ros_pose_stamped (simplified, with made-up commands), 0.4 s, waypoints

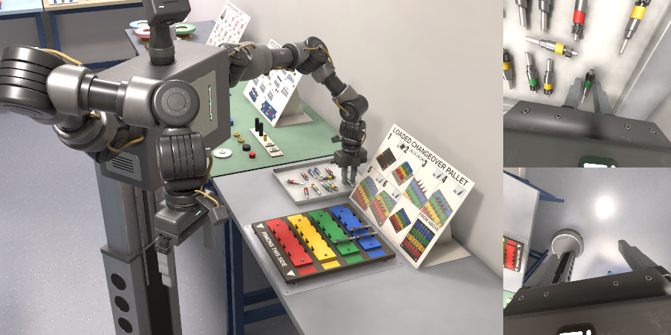R 452 -446 462, 0 0 -100, 0 -100 0, 110. L 312 662 18, 0 0 -100, 62 78 0, 23. Base. Camera 977 -1086 1107, -46 74 -49, 85 52 -1
right_pose: {position: {x: 0.4515, y: -0.4460, z: 0.4619}, orientation: {x: 1.000, y: 0.000, z: 0.000, w: 0.000}}
right_gripper: {position: 0.1100}
left_pose: {position: {x: 0.3125, y: 0.6622, z: 0.0181}, orientation: {x: -0.328, y: -0.945, z: 0.001, w: 0.001}}
left_gripper: {position: 0.0233}
base: {forward: 0.0000, left: 0.0000, turn_left: 0.000}

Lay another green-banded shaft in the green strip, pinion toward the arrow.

right_pose: {position: {x: 0.4518, y: -0.4461, z: 0.4618}, orientation: {x: 1.000, y: 0.000, z: 0.000, w: 0.000}}
left_pose: {position: {x: 0.3126, y: 0.6622, z: 0.0178}, orientation: {x: -0.328, y: -0.945, z: 0.001, w: 0.000}}
left_gripper: {position: 0.0067}
base: {forward: 0.0000, left: 0.0001, turn_left: 0.001}
